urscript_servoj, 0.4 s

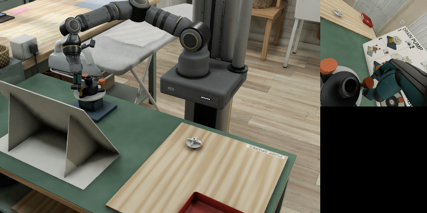R joints 88 70 80 76 -37 67 -63, 465 -281 136, -1 -2 -100, 76 64 -2, 17, tips 13 20 104, 12 62 106, 6 38 53. Torso joints 576. Base. Camera 1377 569 811, -74 -41 -53, -49 87 1
servoj([1.5367, 1.2152, 1.4029, 1.3211, -0.6394, 1.1632, -1.0961])
rq_move(200)
set_thumb([0.013, 0.020, 0.104])
set_index([0.012, 0.062, 0.106])
set_middle([0.006, 0.038, 0.053])
set_torso([0.576])
set_base([0.000, 0.000, 0.0000])

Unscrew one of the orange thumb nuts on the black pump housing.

servoj([1.5641, 0.6344, 1.0571, 1.8249, -0.6751, 0.4276, 0.0584])
rq_move(198)
set_thumb([0.012, 0.018, 0.104])
set_index([0.012, 0.061, 0.105])
set_middle([0.005, 0.037, 0.061])
set_base([0.000, 0.000, -0.0001])
